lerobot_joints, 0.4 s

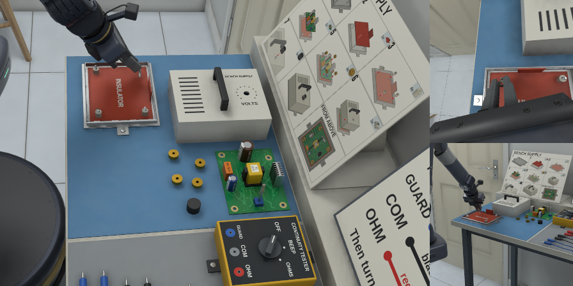R joints -4 23 119 71 17 86, 467 91 47, 50 31 -81, 53 -85 0, 11. Torso joints 460. Base. Camera 654 -847 886, 1 67 -74, 98 12 13
{"j1.pos": -4.0, "j2.pos": 22.7, "j3.pos": 119.1, "j4.pos": 71.0, "j5.pos": 16.9, "j6.pos": 86.4, "grip.pos": 10, "t1.pos": 460.2, "forward.pos": 0.0, "left.pos": 0.0, "turn_left.pos": 0.0}

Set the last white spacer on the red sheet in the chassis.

{"j1.pos": -5.3, "j2.pos": 23.9, "j3.pos": 117.3, "j4.pos": 66.9, "j5.pos": 16.0, "j6.pos": 91.3, "grip.pos": 0, "t1.pos": 460.2, "forward.pos": 0.0, "left.pos": 0.0, "turn_left.pos": 0.0}
